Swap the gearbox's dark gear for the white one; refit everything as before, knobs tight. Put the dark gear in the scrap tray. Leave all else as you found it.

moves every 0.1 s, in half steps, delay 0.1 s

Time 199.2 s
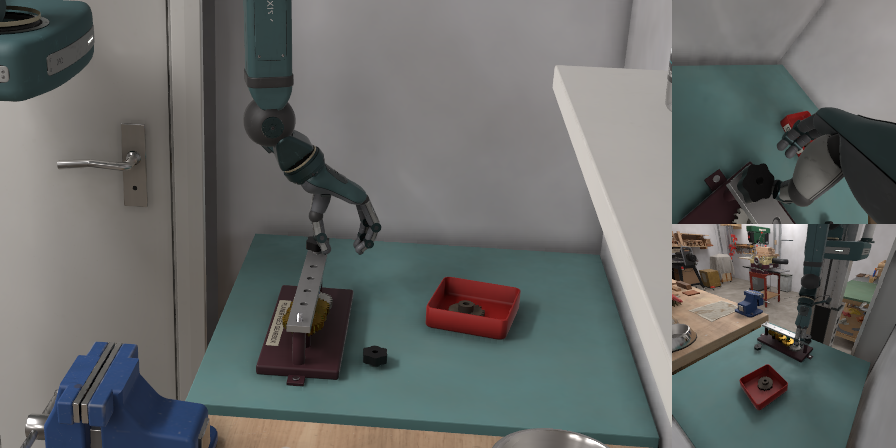C522 R505668649500600501598500518040t504522622i522576625m504576625e467528637

R477500513500496500500t506493501
R484500521500494500500t509495502
R492500526500494500500t511498502
R501500525500494500500t512502501
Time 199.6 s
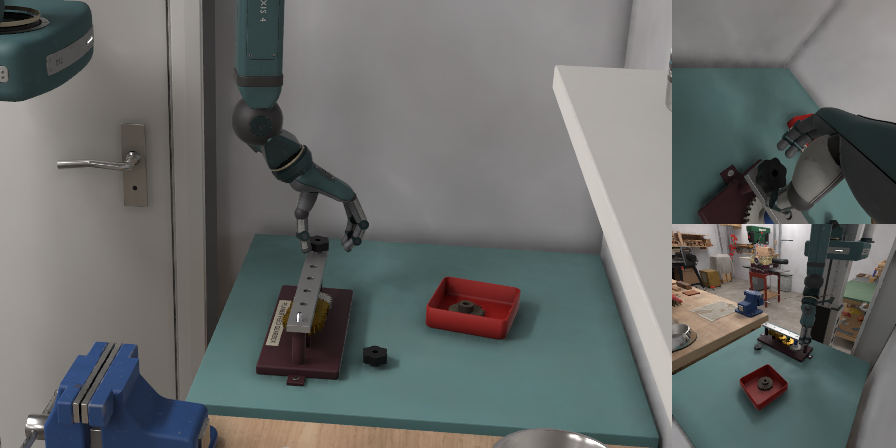C522 R501668652500600500598500522051t506510624i522576625m504576625e467528640

R511500524500496500500t511506501
R520500519500498500500t508509500
R524500514t505511500
R526500506t501513500
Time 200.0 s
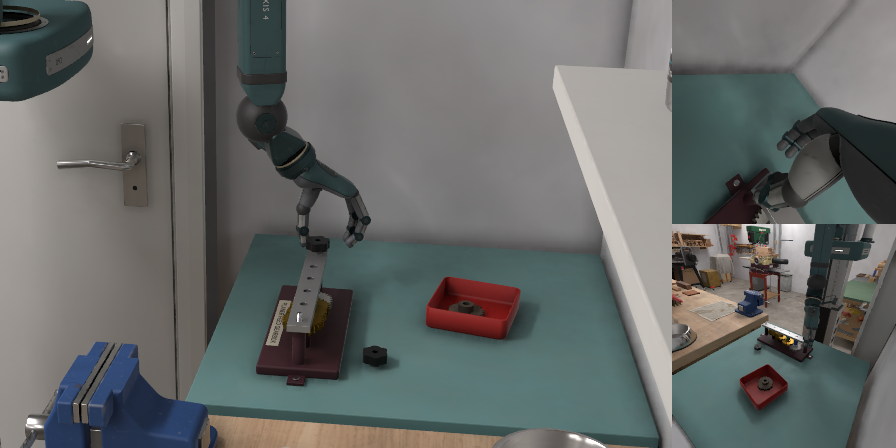C522 R503668656500600500597500525053t520508625i522576625m504576625e466528643

R529498497t498513499
R527498487500504500500t494512499
R521500481500506500500
R511500475
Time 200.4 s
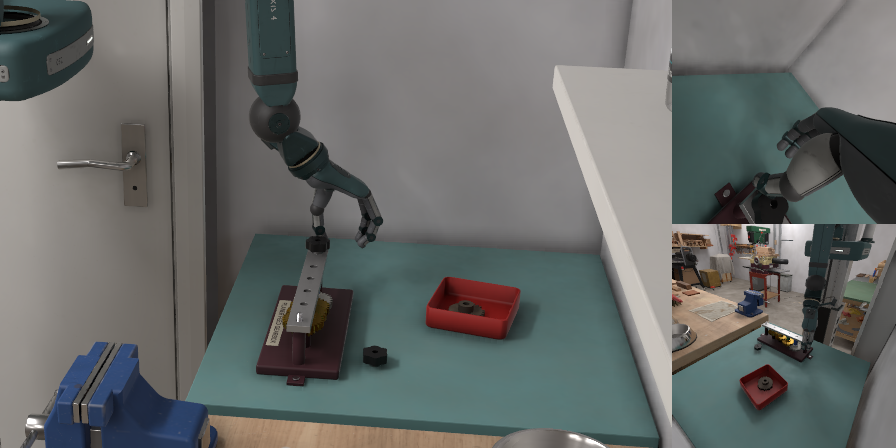C522 R508668655500600500597500523040t526522624i522576625m504576625e467528642

R498500473499504498500t488499500
R489502476500504500500t488494500
R481502479500504500500t489490501
R475502484t493487501
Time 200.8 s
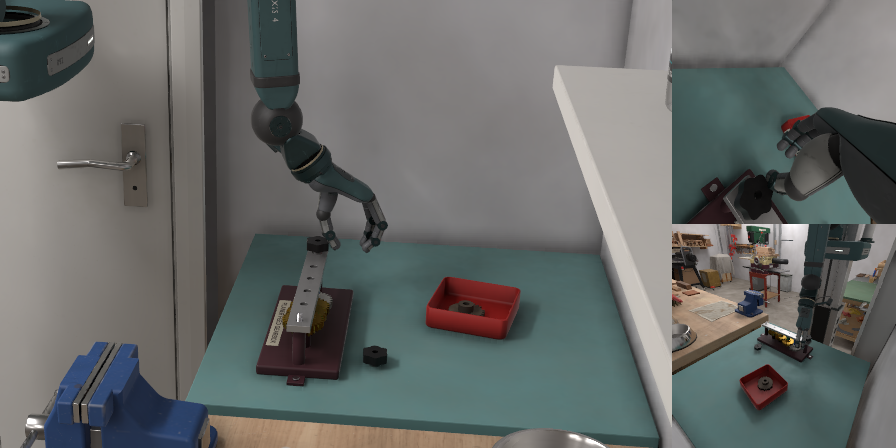C522 R508668650500600500598500519031t514530622i522576625m504576625e467528638

R471502494t497484502
R471502503500498500500t502484502
R474502511500496500500t506486502
R480502518500496500500t510491501
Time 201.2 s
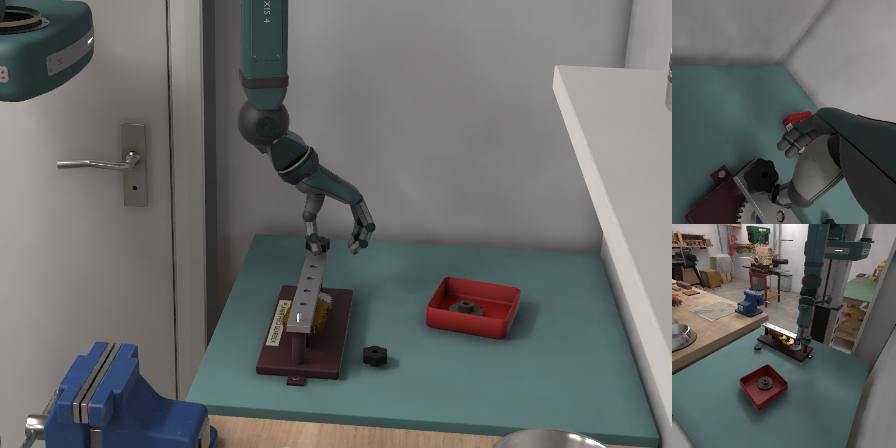C522 R503668649500600500598500520046t505515623i522576625m504576625e467528638

R490502522500494500500t511497501
R500500523500494500500t510502501
R507500524500496500500t507505500
R515500522500496500500t504507500
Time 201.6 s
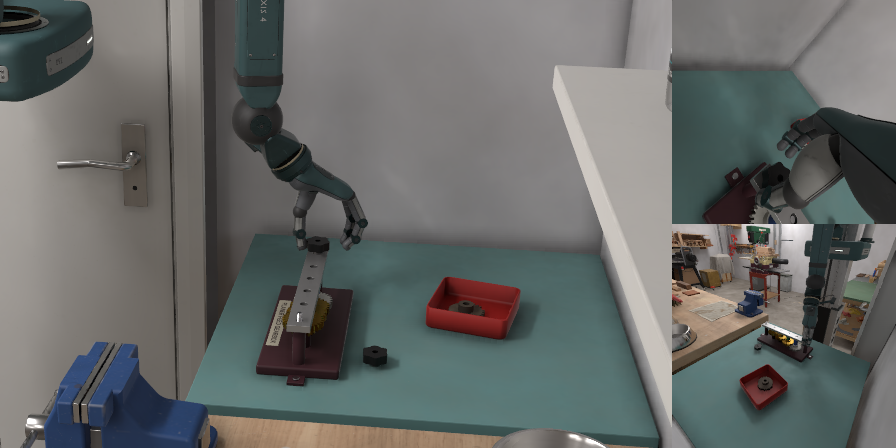C522 R501668654500600500597500524054t516507625i522576625m504576625e466528641

R521500516t502509500
R525498507500500500500t499510500
R527498498500502500500t497512500
R526500489502504499500t494512499
